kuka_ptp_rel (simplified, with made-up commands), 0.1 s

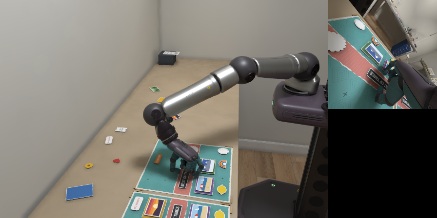R joints -51 82 -16 26 -132 -96 29, 402 528 788, -3 24 -97, -99 -12 0, 22, tips 17 23 106, 17 74 109, 6 45 66, -10 41 58, -22 41 53. Torso joints 635. Base. Camera 169 1287 1439, 33 -83 -45, -93 -37 -2

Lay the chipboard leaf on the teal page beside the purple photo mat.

PTP_REL {A1 0.21, A2 -4.10, A3 -0.15, A4 8.18, A5 1.85, A6 4.89, A7 -0.27}
SET_middle({middle_x 0.0, middle_y 0.0, middle_z 2.0})
SET_little({little_x -0.5, little_y 0.7, little_z 1.2})
